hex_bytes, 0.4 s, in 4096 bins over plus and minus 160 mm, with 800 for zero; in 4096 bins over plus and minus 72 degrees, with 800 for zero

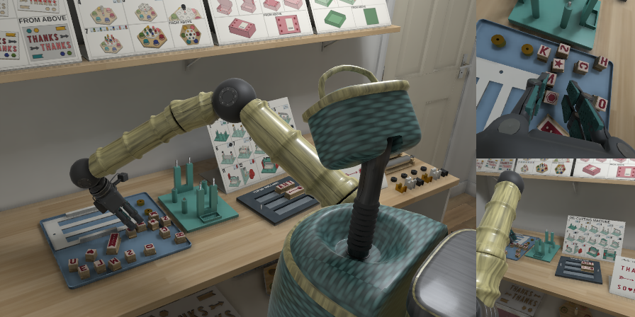R -313 844 1233, 44 85 29, 55 0 -84, 36. Camera 914, 1 45 89, 100 -3 0

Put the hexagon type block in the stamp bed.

76D7FD8F0800800800ADF
